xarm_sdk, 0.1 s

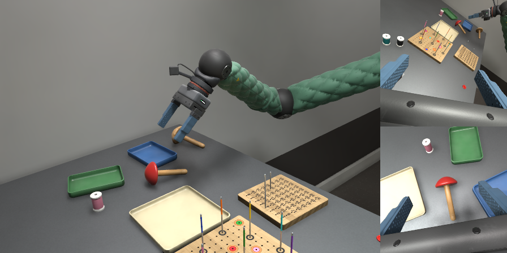R 919 -47 146, 63 29 -72, 42 -91 0, 110. L 509 516 247, 70 -60 -39, -56 -80 24, 110. Camera 844 799 496, 3 -93 -38, -100 1 -8
right.set_servo_cartesian([919.3, -46.8, 146.1, -179.9, -44.2, 24.5])
right.set_gripper_position(850)
left.set_servo_cartesian([509.3, 515.7, 247.4, 148.9, -62.9, -6.8])
left.set_gripper_position(850)

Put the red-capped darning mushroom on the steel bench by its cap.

finish()
